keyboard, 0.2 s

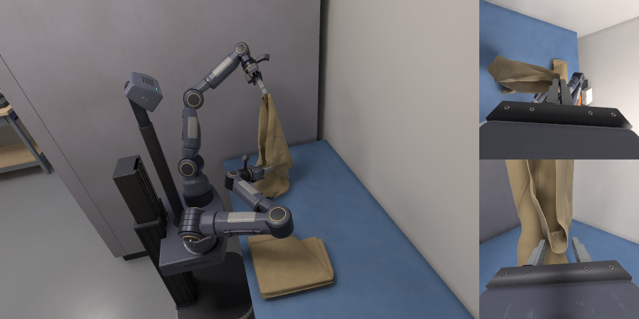R 10 843 1075, 69 28 67, 72 -16 -68, 52. L 43 500 1180, 36 67 -65, -7 -67 -74, 4. Base. Camera 1049, -8 58 81, 99 14 0

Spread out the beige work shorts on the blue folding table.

R> d2 w1
